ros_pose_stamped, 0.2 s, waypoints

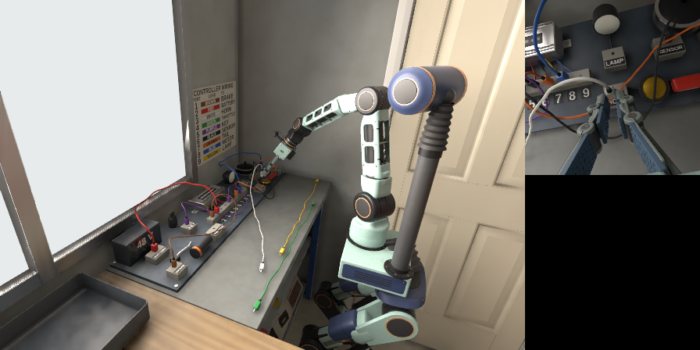R 522 -196 124, 56 2 -83, 5 -100 1, 12. Base. Camera 47 1017 678, 35 -85 -40, -92 -39 3
pose: {position: {x: 0.5224, y: -0.1955, z: 0.1244}, orientation: {x: -0.957, y: -0.023, z: -0.290, w: 0.004}}
gripper: {position: 0.0117}
base: {forward: 0.0000, left: 0.0000, turn_left: 0.000}

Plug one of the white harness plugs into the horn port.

pose: {position: {x: 0.5322, y: -0.1950, z: 0.1022}, orientation: {x: -0.953, y: -0.007, z: -0.302, w: 0.004}}
gripper: {position: 0.0000}
base: {forward: 0.0002, left: 0.0000, turn_left: 0.000}
